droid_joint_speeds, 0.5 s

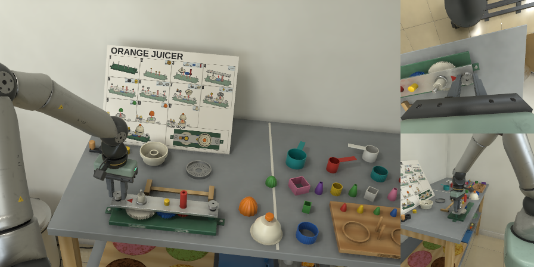R joints -33 32 -54 122 38 44 143, 451 -80 75, 0 0 -100, 13 99 0, 27. Torso joints 532. Base. Camera -473 -351 990, 81 4 -59, 9 -99 5

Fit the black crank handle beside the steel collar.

[-0.02, -0.02, -0.03, -0.01, -0.03, 0.02, 0.02, 0.67, 0.000, 0.000, 0.000, 0.000]
